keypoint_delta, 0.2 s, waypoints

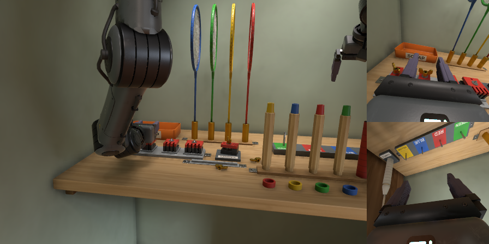R 499 50 832, 18 82 54, -94 -2 34, 94. L -116 224 921, 18 0 98, 98 0 -18, 47. Base. Camera 318, 0 22 97, 100 -1 0

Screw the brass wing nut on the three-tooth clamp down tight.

R500500500 L500469500 B500500500
